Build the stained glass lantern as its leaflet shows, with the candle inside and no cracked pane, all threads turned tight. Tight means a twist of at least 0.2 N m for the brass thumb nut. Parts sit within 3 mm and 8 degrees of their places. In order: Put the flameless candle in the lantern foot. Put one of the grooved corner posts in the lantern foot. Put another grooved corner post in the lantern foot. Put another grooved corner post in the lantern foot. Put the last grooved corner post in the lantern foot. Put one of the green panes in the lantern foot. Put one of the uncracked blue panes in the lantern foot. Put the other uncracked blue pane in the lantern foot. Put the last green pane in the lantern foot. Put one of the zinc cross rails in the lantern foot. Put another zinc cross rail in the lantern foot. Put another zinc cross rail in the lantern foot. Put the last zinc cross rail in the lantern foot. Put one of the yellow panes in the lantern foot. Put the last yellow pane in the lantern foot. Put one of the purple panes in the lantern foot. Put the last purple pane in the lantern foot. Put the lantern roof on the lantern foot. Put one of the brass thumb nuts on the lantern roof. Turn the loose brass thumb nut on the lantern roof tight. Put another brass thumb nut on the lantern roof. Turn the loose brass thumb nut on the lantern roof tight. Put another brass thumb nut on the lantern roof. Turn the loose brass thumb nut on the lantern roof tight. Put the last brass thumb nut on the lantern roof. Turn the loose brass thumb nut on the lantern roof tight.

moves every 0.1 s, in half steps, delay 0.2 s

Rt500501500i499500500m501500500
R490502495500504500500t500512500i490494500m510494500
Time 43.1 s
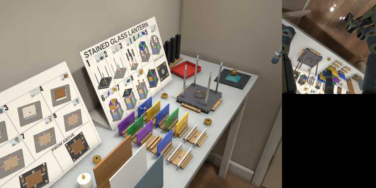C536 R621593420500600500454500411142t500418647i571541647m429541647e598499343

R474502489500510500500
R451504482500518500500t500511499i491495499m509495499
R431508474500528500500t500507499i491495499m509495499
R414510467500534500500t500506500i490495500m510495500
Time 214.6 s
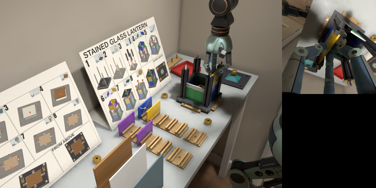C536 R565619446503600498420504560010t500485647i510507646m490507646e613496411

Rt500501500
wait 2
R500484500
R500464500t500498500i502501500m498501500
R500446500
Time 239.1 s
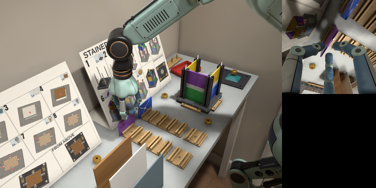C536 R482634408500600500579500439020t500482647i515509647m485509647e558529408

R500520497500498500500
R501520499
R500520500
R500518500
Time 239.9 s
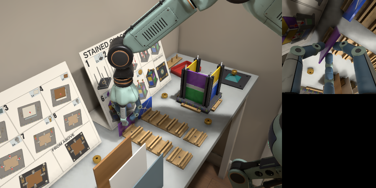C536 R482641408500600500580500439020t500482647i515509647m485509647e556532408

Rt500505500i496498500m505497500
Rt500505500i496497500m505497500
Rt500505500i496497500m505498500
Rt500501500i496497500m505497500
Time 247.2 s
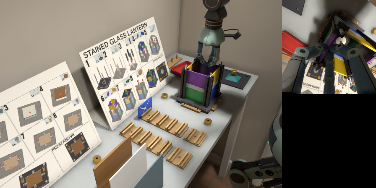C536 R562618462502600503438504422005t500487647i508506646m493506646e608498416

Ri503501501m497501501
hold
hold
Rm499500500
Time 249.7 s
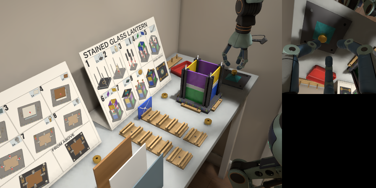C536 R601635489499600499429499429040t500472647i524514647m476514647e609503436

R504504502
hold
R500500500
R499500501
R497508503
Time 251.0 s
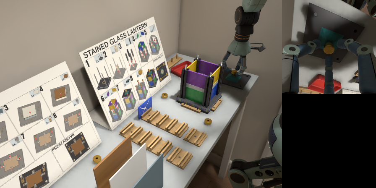C536 R602645492500600500429500430040t500472647i524514647m476514647e607509446

Rt500506500i496498500m504498500
hold
Rt500506500i496498500m504498500
Rt500506500i496497500m504498500
Rt500506500i496497500m504498500
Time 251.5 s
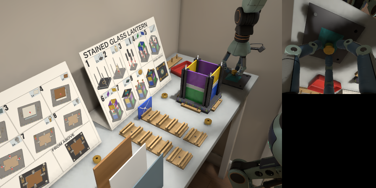C536 R602645492500600500429500430034t500476647i522513647m478513647e607509446

Rt500506500i496497500m504498500
Rt500501500i495498500m504497500
Ri495498500m504497500
Ri500500499m504497500
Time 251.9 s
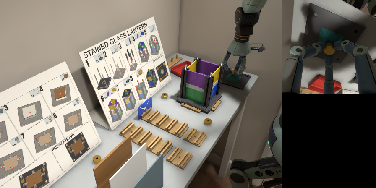C536 R602645492500600500429500430023t500482647i518510647m482511647e607509446

Rt500505498i495497498m504498498
Rt500511495i488493493m511494493
Rt500515494i483490491m515492491
Rt500513494
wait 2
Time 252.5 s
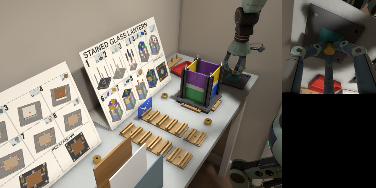C536 R602645492500600500429500430018t500484646i516509646m485508646e607509446

R500482500i484491491
R500462500
R500440500
R500422500t500512494i483490490m516491491
R499408499t500514493i481489489m518490490
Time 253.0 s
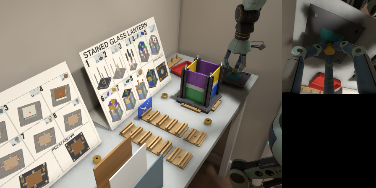C536 R602641492500600500429500430018t500485646i515509646m485508646e608507443

R496402496t500516492i479488487m520489488
R487404485t500517491i478488486
R476408473
R461420454499502499500
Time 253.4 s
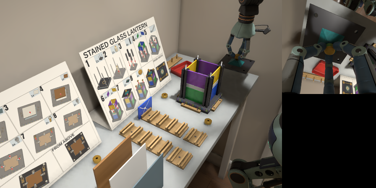C536 R602622492500600501429500430017t500485646i515509646m485508646e612500429

R452436441
R442450433499502501500
R437458430
R430466431
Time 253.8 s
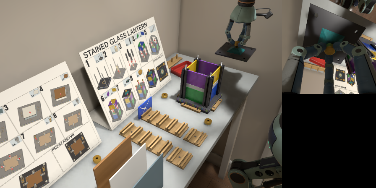C536 R594605482501600501428501430017t500485646i515509646m485508646e615495412

R424472437
R418476442
R414482446499502501500
R416488452
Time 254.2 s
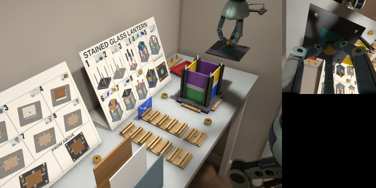C536 R579597468500600501428501431017t500485646i515509646m485508646e620494402

R419494455
R437510466
R454524476
R472530487
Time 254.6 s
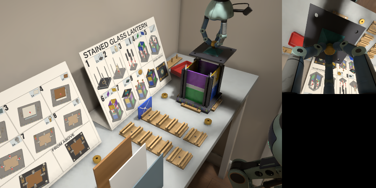C536 R562594457501600501427501431017t500485646i515509646m485508646e620494405

R489530494
R499518499
R500506500
hold
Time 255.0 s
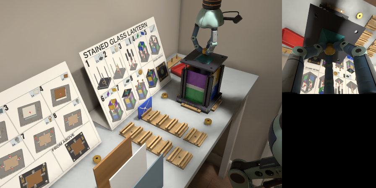C536 R555599453500600500427501431017t500485646i515509646m485508646e616495408

hold
R503502500i477488486m521490488
R504506502
R501510501
R500510500
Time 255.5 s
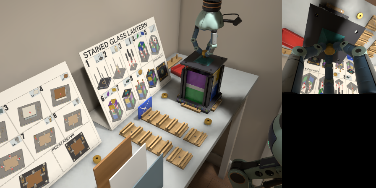C536 R555601453500600500427500431017t500485646i515509646m485508646e616495408

R500510500
R500508500
R500504500
hold
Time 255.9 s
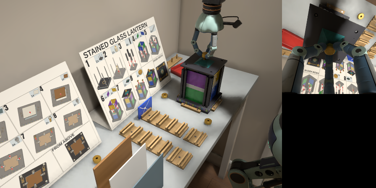C536 R556603453500600500427500431017t500485646i515510646m485509646e615495409

hold
R500504500
R500510500
R500512500
R500510500
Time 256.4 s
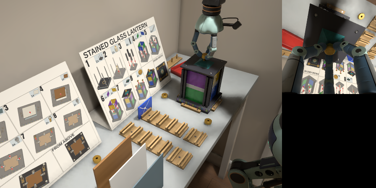C536 R556604453500600500427500431017t500485646i515510646m485509646e614495410

hold
hold
R500502500t500512494i482491490m516493492
Rt500504498i494497497m506497497
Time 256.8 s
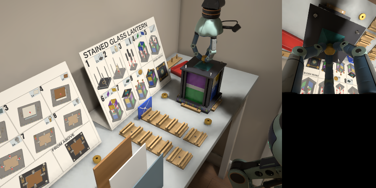C536 R556606453500600500427500431017t500485646i515510646m485509646e613496410

Rt500499500i501500500m499500500
Rt500497500i503501500m497501500
Rt500495500i504502500m496502500
Rt500489500i508504500m492505500
Rt500491500i506503500m493504500
Ri504502500m496502500
Rt500499500i501500500
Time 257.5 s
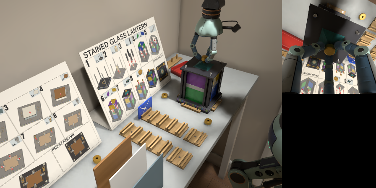C536 R556606453500600500427500431028t500479646i520512646m481511646e613496410

hold
hold
R500482500t500499500
R500462500
R499452499500498500500
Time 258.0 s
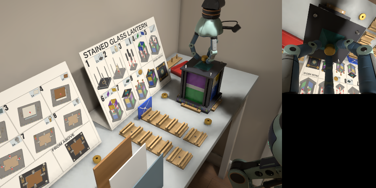C536 R556606453500600500427500431037t500474646i523513646m477513646e613496410

R494456500500494500500
R480474505500482500500
R464500508499466499500
R444522510499448499500
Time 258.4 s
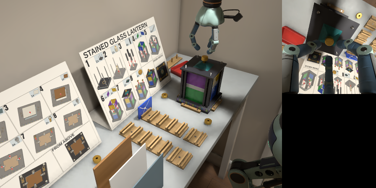C536 R554596453499600501430500428038t500473646i523513646m477513646e617495408

R429534513500434500500
R419540514500424500500
R414544515500418500500
R413548517500416503500
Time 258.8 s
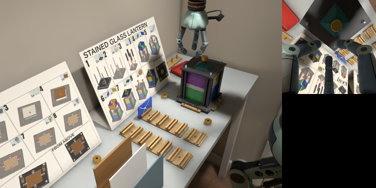C536 R541601456500600500466500406038t500473646i523513646m477513646e608497414

R414554515500418503500
R431570511501430501500
R450586507501446501500
R474598502500466503500
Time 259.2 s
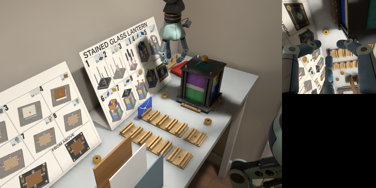C536 R525611459501600500521500402038t500473646i523513646m477513646e590506423

R494604497500486503500
R507596496501496501500
R510584496
R507562496
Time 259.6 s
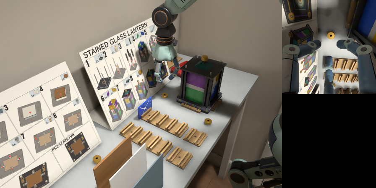C536 R518634459500600500547500412038t500473646i523513646m477513646e578515428

R504540496
R503520497
hold
hold
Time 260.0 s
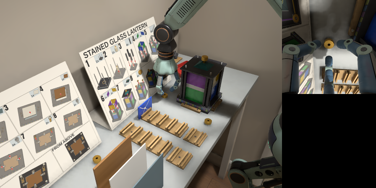C536 R519646459500600500547500412038t500473646i523513646m477513646e573521431

hold
R500512500500506500500
R497524500500510500500
R497528500500508500500
R499524499
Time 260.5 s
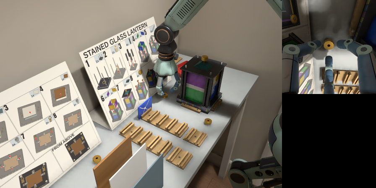C536 R520647459500600500545500411038t500473646i523513646m477513646e572521432

R501514499
hold
hold
Rt500504500i496498500m504498500
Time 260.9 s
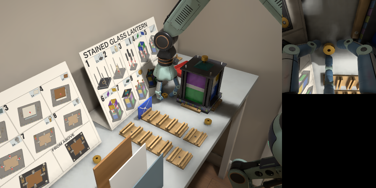C536 R519652458500600500542500409038t500473646i523513646m477513646e570524433

hold
Rt500504500i496498500
Rt500504500i496498500m504498500
Rt500504500i496498500m504498500
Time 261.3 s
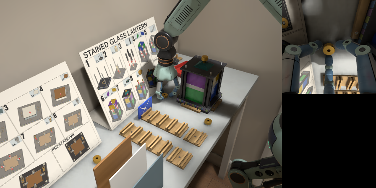C536 R519652459500600500542500409032t500476646i520512646m480512646e570524433

Rt500504500i496498500
Rt500504500i496498500m504498500
Rt500501500i499499500m501499500
Rt500505498i493496497m507496497
Rt500510495i487492492m513492492
Rt500513493i484490490m517490490
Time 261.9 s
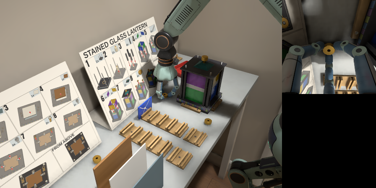C536 R519652459500600500542500409024t500480647i517510647m483510647e570524433

Rt500512494m516491491
Ri485492492m515492492
hold
hold
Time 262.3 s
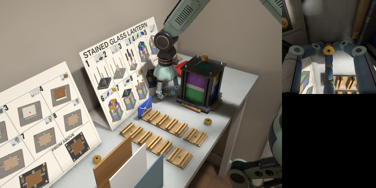C536 R519652459500600500542500409021t500481646i516509646m484509646e570524433

R499484501
R497468503
R494448503
R494432503
R493416504
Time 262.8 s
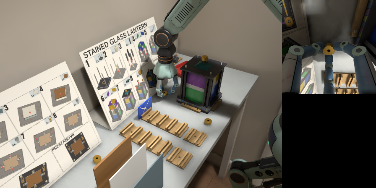C536 R519649459500600500542500409021t500481646i515509646m484509646e571522432

R491408505
R490408504
R494408503
R507414496500496500500
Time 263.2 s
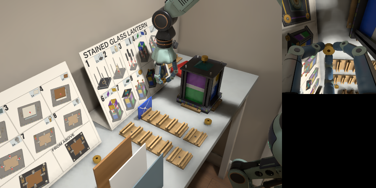C536 R517631460500600501542501409021t500481646i515509646m484509646e578515428

R525424486500492500500
R547444474499490499500
R561462466499488499500
R564476464500486500500
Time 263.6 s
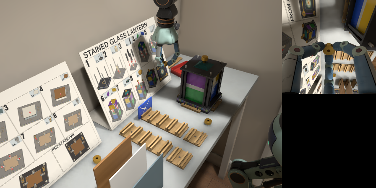C536 R519612458499600501545501411021t500481646i515509646m484509646e587508424

R558488466499488499500
R545494475499492499500
R529498484499494499500
R515498492
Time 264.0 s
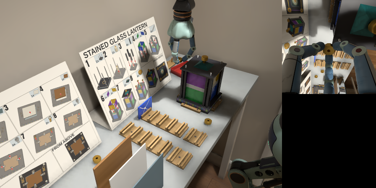C536 R533607451499600500553501415021t500481646i515509646m484509646e600500417

hold
R500500500
hold
R501502501
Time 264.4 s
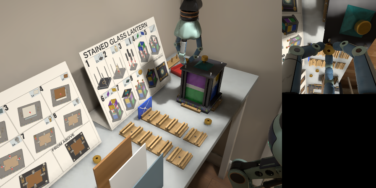C536 R537606449500600500555500417021t500481646i515509646m484509646e603499415

R504506504
R507512510
R507516510
R505516506
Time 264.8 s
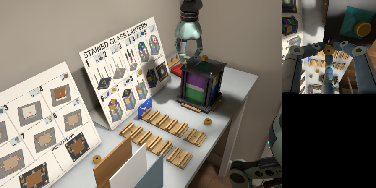C536 R537607450500600500555500417021t500481646i515509646m484509646e603499415

R501514501
R500512500
R500508500
hold
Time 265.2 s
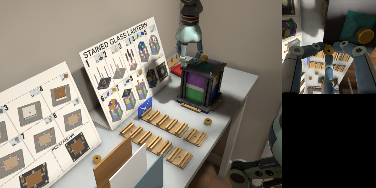C536 R538611451500600500555500417021t500481646i515509646m484509646e601500416

hold
R500500500501546501500i485491491m516491491
R500500500501592501500
R500500500500608500500
R500500500500610500500
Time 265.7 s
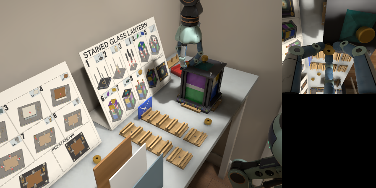C536 R538611451500600500543500410021t500482646i516509646m484509646e601500416

R500500500500610500500
R500498500500610500500
R500500500500612500500
R500500500500608500500
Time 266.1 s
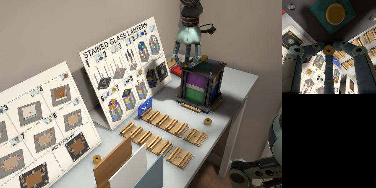C536 R538611451500600500463500407021t500481646i516509646m484510646e601500416

R500498500499608501500
R501500501499610501500
R501500501500610500500
R500500500500610500500t500512494i483492491m515489491
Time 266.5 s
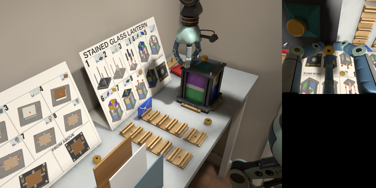C536 R538611451500600500406500466021t500481646i516509646m484510646e601500417

R500500500500610500500
R500498500500610500500
R500500500500610500500
R500500500500610500500
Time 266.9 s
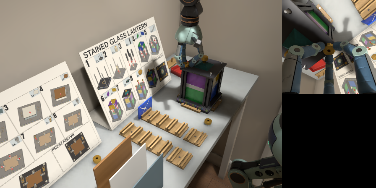C536 R538611451500600500411500546021t500482645i516509646m484509646e601500417

R500498500500610500500
R500500500501612501500
R500500500501610501500
R500498500500610500500
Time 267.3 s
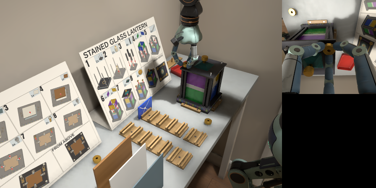C536 R538611451500600500475500597021t500482646i516509646m484509646e601500417

R500500500500610500500
R500500500500610500500
R500498500500610500500
R500500500500608500500
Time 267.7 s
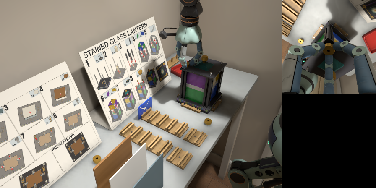C536 R538611451500600500555500583021t500482645i515509646m484509646e601500417

R500500500501610501500
R500500500500604500500t500509496i488493494m512492494
R500500500500580500500t500503499i496498498m504497498
R500500500500538500500t500499500i501501500m499501500
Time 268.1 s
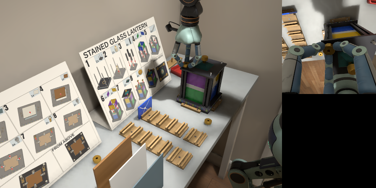C536 R538611451500600500599500516021t500482645i515509646m484509646e601500417

R500500500500472500500t500497500i503502500m497501500
R500500500500414500500t500497500m497501500
R500500500500388500500
R500500500500386500500
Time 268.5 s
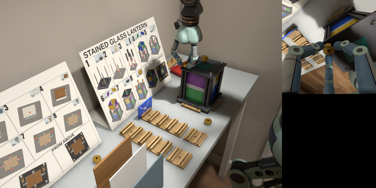C536 R538611451500600500599500490025t500480646i517510646m482510646e601500417

R500500500500386500500t500499500i502501500m499501500
R500500500500384500500t500499500
R500500500500386500500t500498501i502501501
R500500500500386500500m499501501
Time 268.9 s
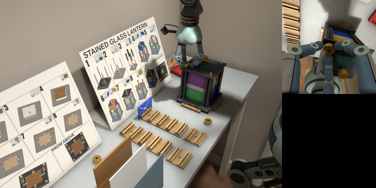C536 R538611451500600500572500569029t500478646i519511646m480511646e601500417

R500500500500388500500
R500500500500386500500m499501500
R500500500500384500500
R500500500500386500500
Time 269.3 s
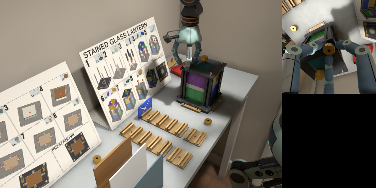C536 R538611451500600500495500600033t500476647i521512647m479512647e601500417

R500500500501386499500
R500500500501386499500
R500500500499386499500
R500500500499386499500
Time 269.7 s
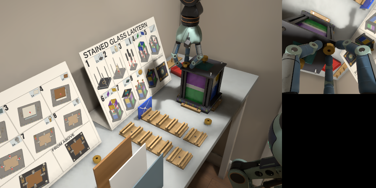C536 R538611451500600500420499560033t500476647i521512647m479512646e601500416

R500500500500384500500
R500500500500386500500
R500500500500384500500
R500500500500386500500
